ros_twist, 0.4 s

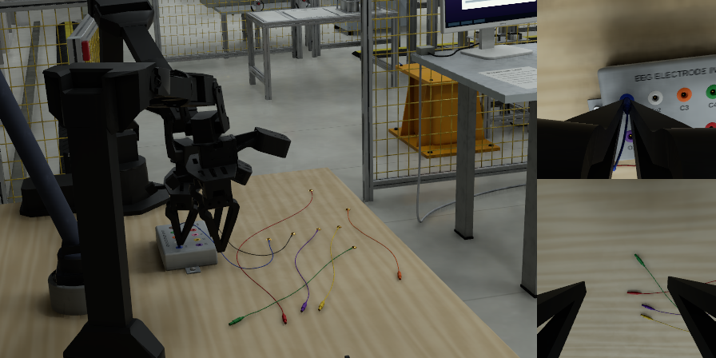R 205 -150 946, 6 -4 -100, -4 100 -5, 66. L 166 102 849, -8 0 -100, 11 99 -1, 5. Camera 100 -1306 1407, 14 94 -31, 99 -17 -4

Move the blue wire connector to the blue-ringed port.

right_twist: {linear: {x: 0.000, y: -0.001, z: 0.000}, angular: {x: 0.00, y: 0.00, z: 0.00}}
right_gripper: {position: 0.066}
left_twist: {linear: {x: 0.000, y: 0.000, z: -0.009}, angular: {x: 0.00, y: 0.01, z: 0.01}}
left_gripper: {position: 0.000}
